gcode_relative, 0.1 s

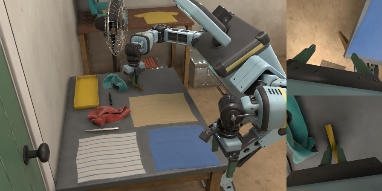R 523 -248 780, -2 -1 -100, -92 -39 2, 16. L 332 498 875, 0 0 -100, 0 -100 0, 110. Base. Camera 692 1115 1554, -13 -84 -53, -99 17 -2

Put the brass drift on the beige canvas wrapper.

T1 G91 G1 X0.2 Y2.4 Z9.4 A0.0 B0.1 C-0.4 S12.4
